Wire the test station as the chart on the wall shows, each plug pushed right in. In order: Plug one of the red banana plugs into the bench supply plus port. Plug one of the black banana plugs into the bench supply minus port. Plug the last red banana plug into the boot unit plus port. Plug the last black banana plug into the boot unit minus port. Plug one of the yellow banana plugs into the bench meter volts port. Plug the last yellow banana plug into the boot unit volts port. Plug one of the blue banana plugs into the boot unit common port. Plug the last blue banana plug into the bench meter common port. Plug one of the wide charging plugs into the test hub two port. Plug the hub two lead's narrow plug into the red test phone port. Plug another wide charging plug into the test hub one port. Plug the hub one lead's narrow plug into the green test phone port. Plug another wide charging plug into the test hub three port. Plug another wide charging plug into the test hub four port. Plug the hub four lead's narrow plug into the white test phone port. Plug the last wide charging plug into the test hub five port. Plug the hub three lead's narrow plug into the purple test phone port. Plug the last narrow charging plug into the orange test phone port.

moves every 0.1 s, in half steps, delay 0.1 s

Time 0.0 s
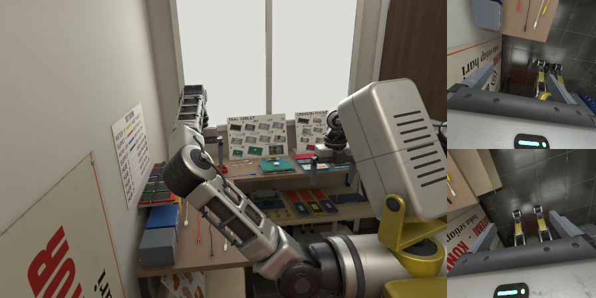C520 R584604450500600500600500502110e650562423 L479580441500600500600500502110e481552374

hold
B500500494
B500500481
L502500501 B500500463
R504500501 B500500447
L503500503 B500500439
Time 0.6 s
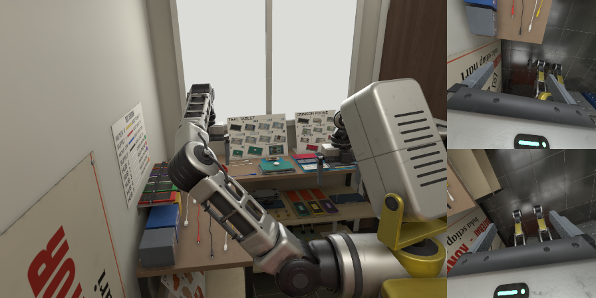C520 R591604450500600500600500495110e654562419 L487580449500600500600500495110e482552380

B500500438
B500500445
B500500457
L498500498 B500500475
R498500500 B501500492
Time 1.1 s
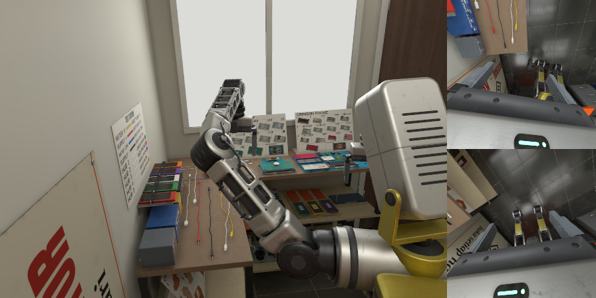C520 R612604447500600500597500475110e667562404 L509580467500600500597500475110e491552401

R496500500 L496500498 B506500501
B513500502
B520500500
B527500500
B534500500
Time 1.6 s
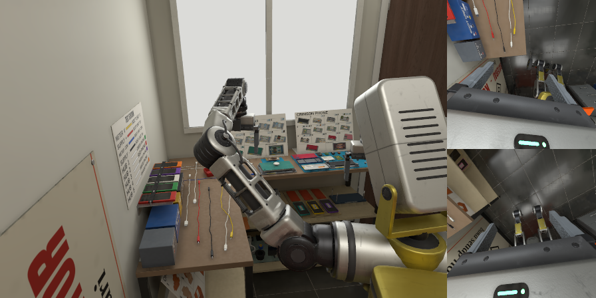C520 R613604453500600500597500475110e669562408 L510580473500600500597500475110e493552407

B541500500
B547500500
B552500500
B557500500
B561500500
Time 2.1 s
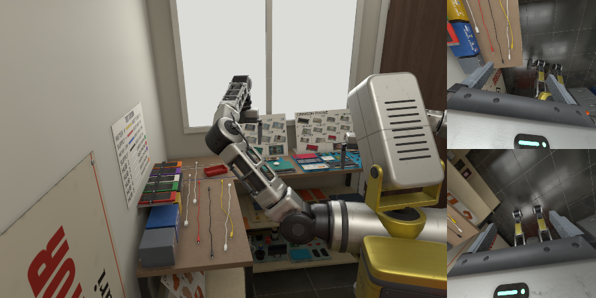C520 R619604476500600500597500475110e675562430 L516580496500600500597500475110e499552429

B564500501
B567500501
B570500501
B572500500
B573500500
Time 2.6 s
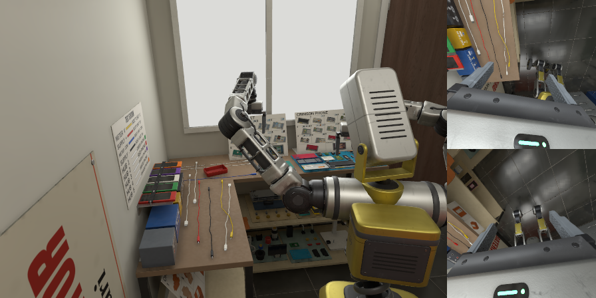C520 R628604511500600500597500475110e683562464 L525580531500600500597500475110e507552462

B574500500
B573500501
B572500501
B570500500
B567500500
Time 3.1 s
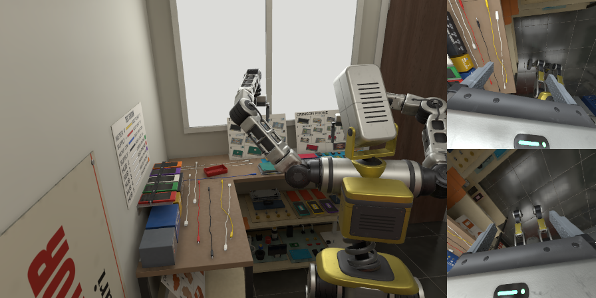C520 R637604549500600500597500476110e693562502 L535580569500600500597500475110e517552500

B563500500
B559500501
B555500501
B551500500
B545500500
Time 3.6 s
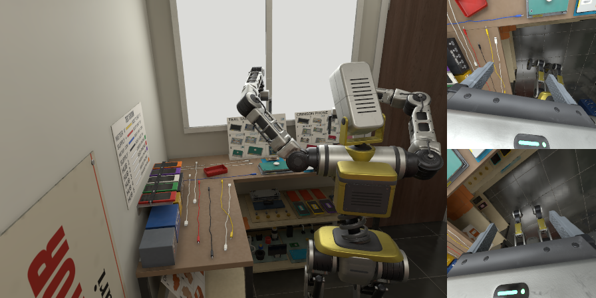C520 R645604581500600500597500476110e701562535 L542580600500600500597500476110e525552532

B538500500
B532500500
B525500500
B518500500
B511500500
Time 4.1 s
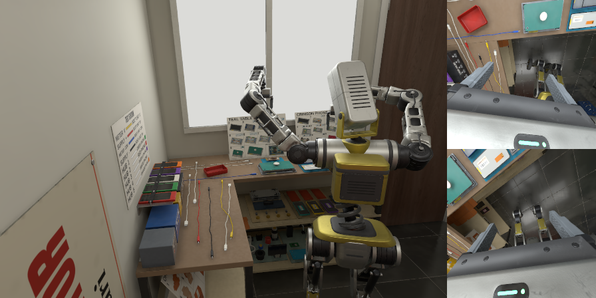C520 R650604598500600500597500476110e706562554 L547581618500600500597500475110e530552552

B505500501
B502500504
B502500509
B503500514
B505500520
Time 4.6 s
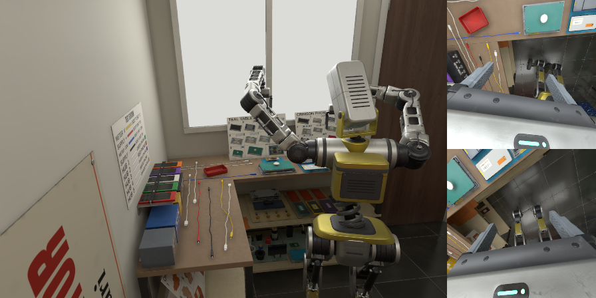C520 R648604601500600500597500477110e706562558 L545580618500600500597500477110e530552553

L498500500 B507500526
B509500533
B510501538
R498500500 B511501543
L498500500 B512501548
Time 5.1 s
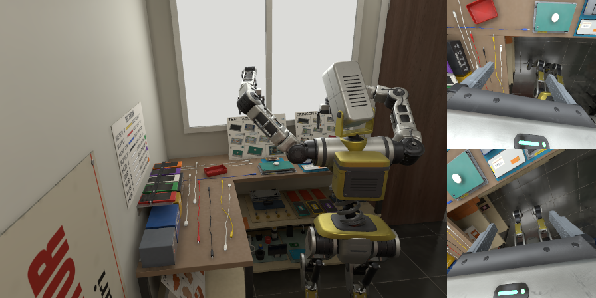C520 R638604607500600500599500489110e700562570 L533580612500600500599500489110e526552547

B513500553
B514500557
B516501562
B517501566
R497500501 L498502499 B518501570
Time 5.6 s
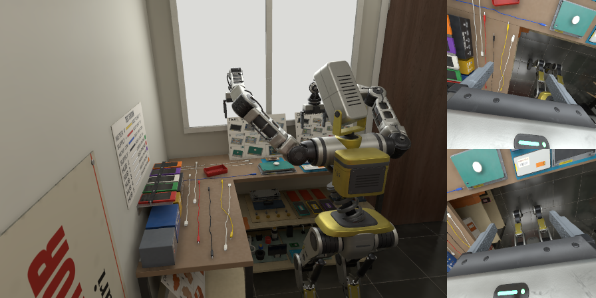C520 R616604614500600500600500510110e686562590 L513580597500600500600500510110e520552533

B518501573
B519502576
B520502579
B520502581
B520501583
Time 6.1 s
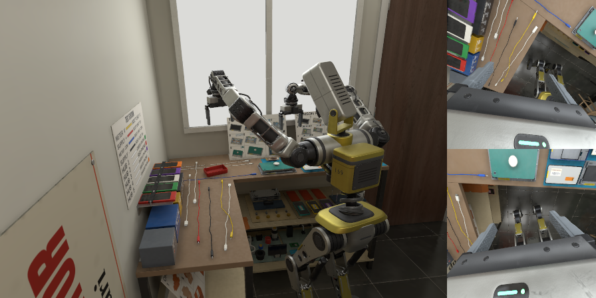C520 R586604617500600500593500537110e660562613 L491581572500600500593500537110e516552512

B521501584
B522502586
B522502587
L499500498 B522502587
B522502587
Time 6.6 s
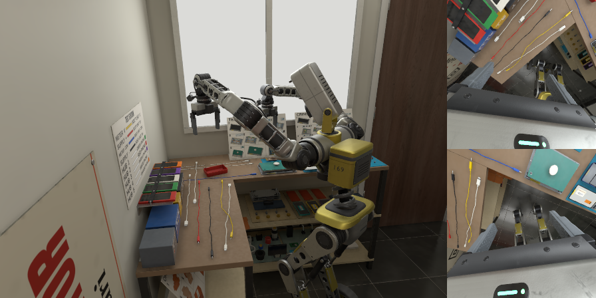C520 R553604610500600500576500565110e625562629 L477581537500600500576500565110e520552488

R500500500 B521502586
B521501585
B521501584
B521501583
B520502581
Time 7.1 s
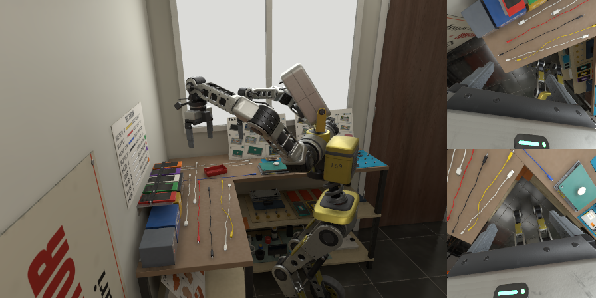C520 R524604592500600500552500585110e585562634 L475580499500600500552500585110e531552466

B520502578
L500500500 B519501575
B518501572
B517501568
B516501564
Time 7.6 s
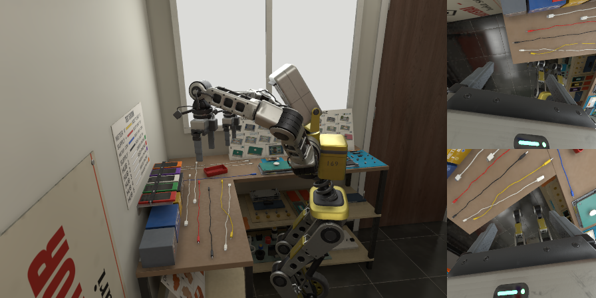C520 R503604570500600500526500597110e550562627 L483580467500600500526500597110e546552451

B515501560
B514501556
B513501551
B511500546
R501500503 L499500502 B510500541
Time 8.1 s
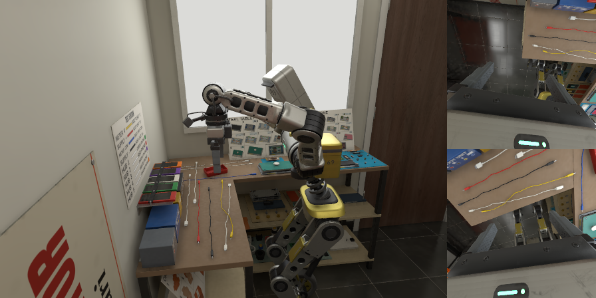C520 R493604550500600500505500600110e526562615 L494580445500600500505500600110e560552442

R501500503 B509500536
B508500530
B506500524
B505500519
L499500502 B503500513
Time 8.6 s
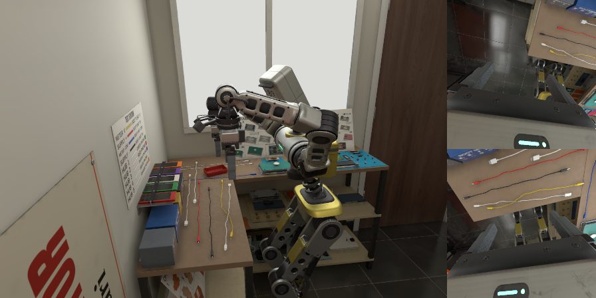C520 R489604538500600500493500600110e513562606 L502580434500600500494500600110e569552439

R499500502 L497500501 B502500507
hold
hold
hold
hold
E498501
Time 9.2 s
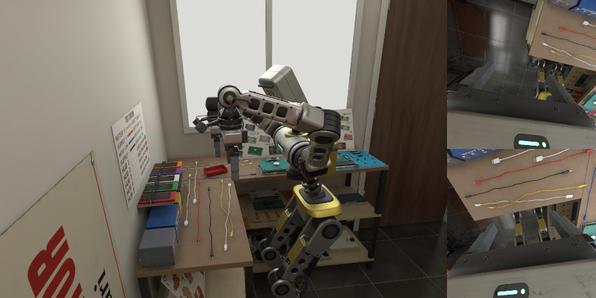C520 R488604537500600500492500600110e511562604 L503580433500600500492500600110e570552438

E482508
E452521
E417536
E390548
E378554
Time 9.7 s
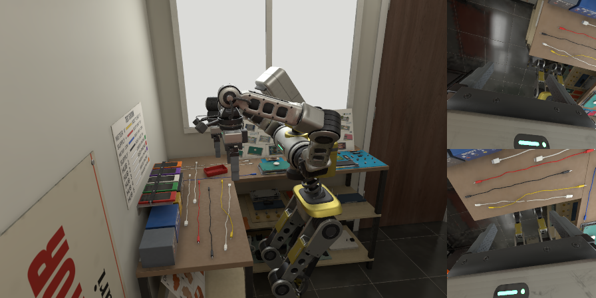C520 R488604537500600500492500600110e511562604 L503580433500600500492500600110e570552438

E385551
E409540
E445524
hold
hold
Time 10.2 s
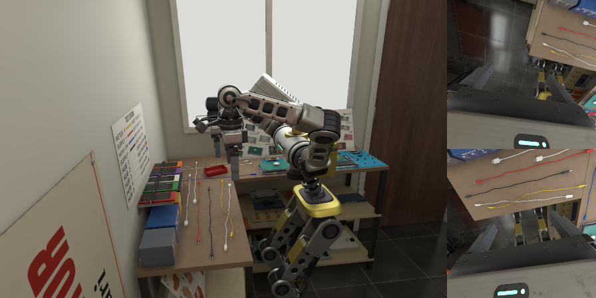C520 R488604537500600500492500600110e511562604 L503580433500600500492500600110e570552438

hold
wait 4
L501500498
L503500495501498502500
L507500490501494504500
L513502486504492505500
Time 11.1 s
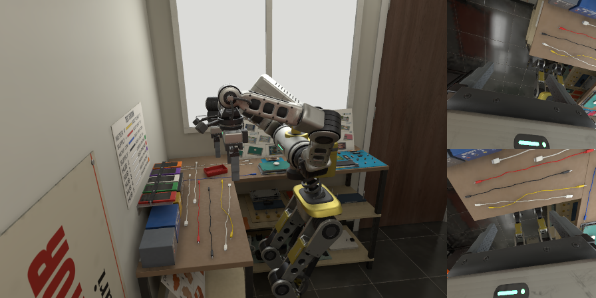C520 R488604537500600500492500600110e511562604 L504580432500600500491500600110e571552438

L515504481504490507500
L516504477504488507500e528510488
L519506473507486508500e532512487
L521510473509484510500e536518481
L523514470510482512500e539526478
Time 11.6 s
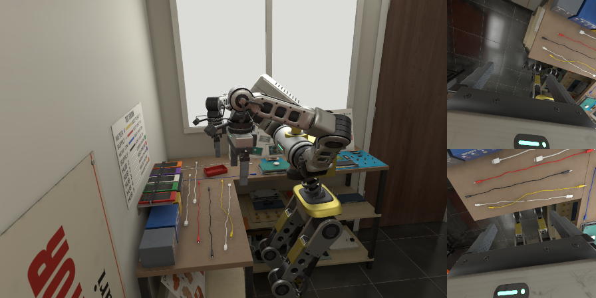C520 R488604537500600500492500600110e511562604 L508581427493600504481495598110e577555434

L523518470512482511500e539530476
L523522472514482513500e538536474
L520526475516480512500e538542474
L515530481517482514500e536548475
L509534487518484513500e532552474
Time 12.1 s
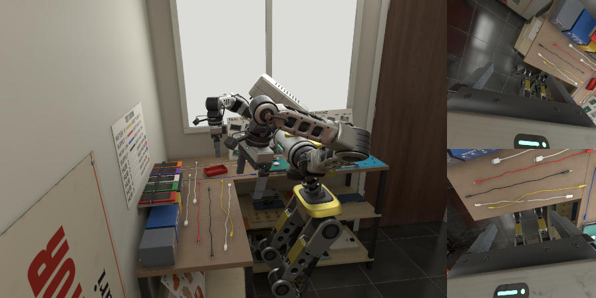C520 R488604537500600500492500600110e511562604 L514587420480597513466480592110e588564428

L500538494520484513500e526558474
L492540502522486512500e517562474
L485542513525488514500
L478540523525492514500
L470540534524494510500e492568479
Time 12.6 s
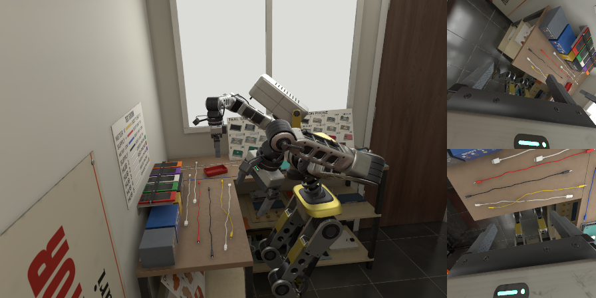C520 R488604537500600500492500600110e511562604 L513597419465589528458458580110e594581421

L462542547524494505500e477572480
L455546559525496499500e466568483
L451550575525496493500e452560485
L449556588523496485500e439560491
Re501500502 L450558600516498477500e426552497
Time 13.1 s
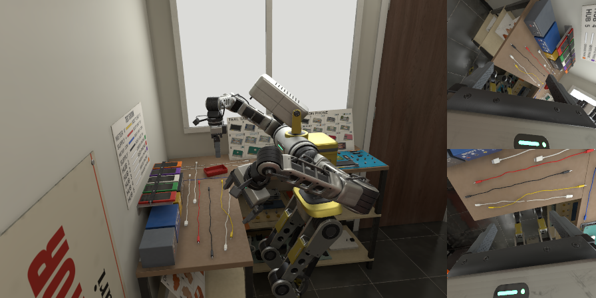C520 R488604537500600500492500600110e511562604 L503609433461580546455440566110e587598416

L455560609510498470500e417542501
L459556624503498468500e407530509
L468552624495498468500e406514515
L479542613488496472500e416498518
L487536606481496477500e416488525
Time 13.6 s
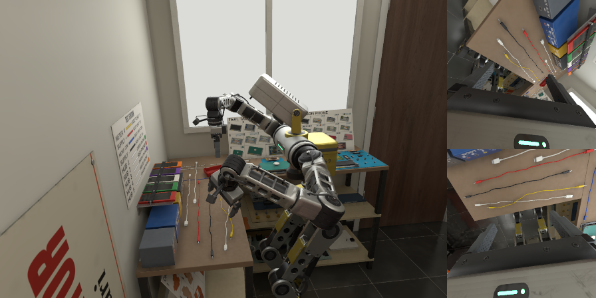C520 R488604537500600500492500600110e511561604 L491624462481584550439450561110e565608417

L496532599475496480500e419478528
Re502498499 L501528589473494485500e425468535
L504524576468492491500e432462537
L506522563465490494500e438454539
L508520550464490498500e447448540
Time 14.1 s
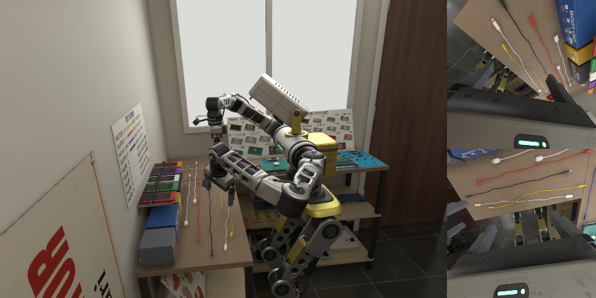C520 R488604537500600500491500600110e511561604 L490632488494596528429476567110e543601426

L509516537466490504500e456446542
L507514525467488508500e466446539
L506512515467488510500e472446539
L504508507470488511500e476448540
L502504501472488512500e482452539
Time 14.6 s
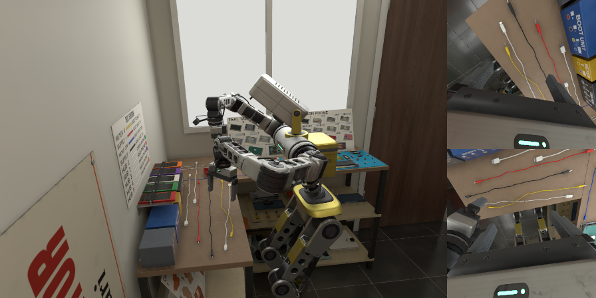C520 R488604537500600500492500600110e511561604 L492637497490599495423495563110e532587437

L501504496474490512500e487456535
L500502494476492511500e491460532
L500498492481492512500
L500498492484492511500e496472522
L500498492488494510500e499474519
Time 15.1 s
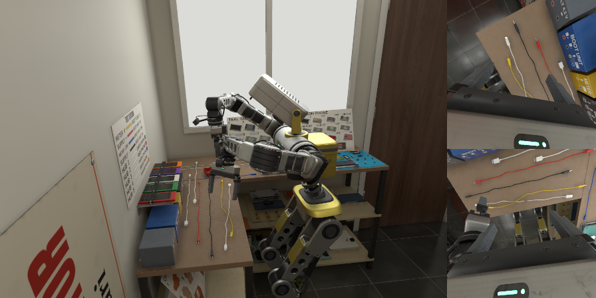C520 R488604537500600500492500600110e511561604 L492637496481594471417500556110e529576445

L498498494490496507500e500480515
L499500496
L499500498
L499498498500500500500
hold
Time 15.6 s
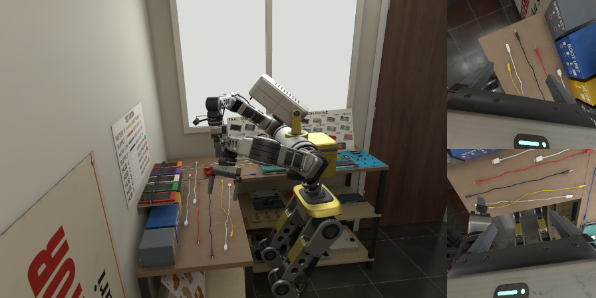C520 R488604537500600500492500600110e511562604 L492637494477590463415500553110e528572448

L500500500
hold
R498504513501500502500
R493510533499502504500
R488518560498504509500
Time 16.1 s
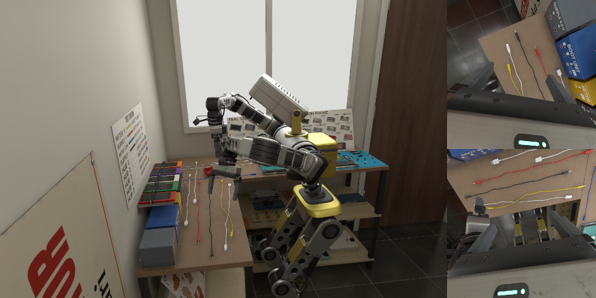C520 R488605538499600500492500600110e511562605 L492637494477590463415500553110e529572448

R484524582499504511500
R481526593500504513500
R480528595500504513500
R481530597500504513500e526520588
R481530597501504512500e534522586
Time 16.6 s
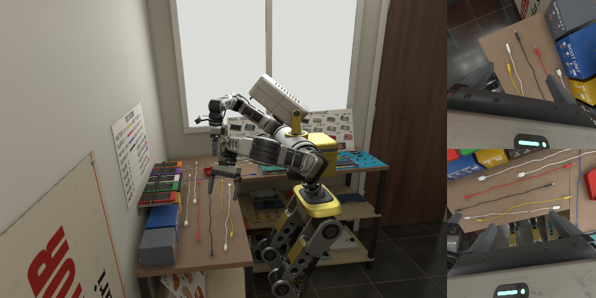C520 R483612561488599499495500600110e514566626 L492637494477590463415500553110e529572448

R483528597500506513500e537528583
R483528597500506513500e538536581
R481528597500504513500e543536575
R481530597502504514500
R481528597502506514500
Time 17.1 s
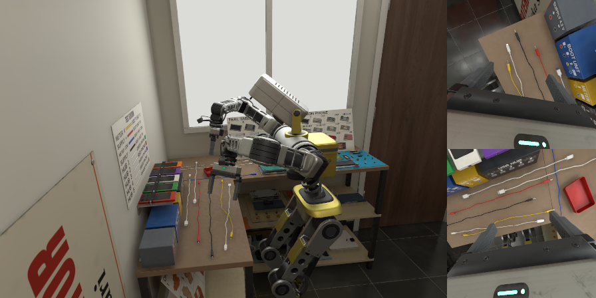C520 R478620587476597499500501600110e524574649 L492637494477590463415500553110e529572448

R481528597501506512500
R481530597501504512500
R481530597502504514500
R482528595500506515500
R481528593500506513500
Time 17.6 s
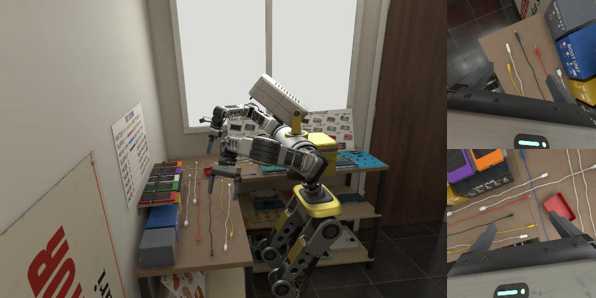C520 R473627613464593501504500600110e538587665 L492637494477590463415500553110e529572448

R484524580501504510500
R489518562502502508500
R492510536502502506500
R496504516
hold
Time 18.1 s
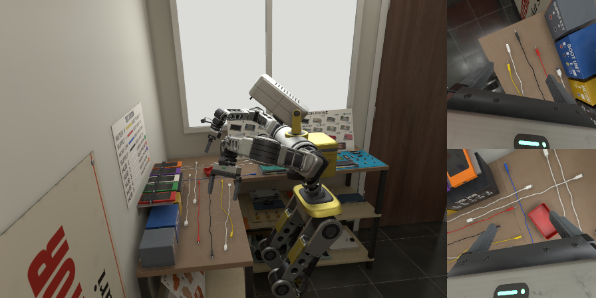C520 R470632630457590503507500600110e549596671 L492637494477590463415500553110e529572448

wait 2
L500500500500500500489
L493508498498494501500
L481518493498486501475
L465532487498478501500
L453544481499470502480
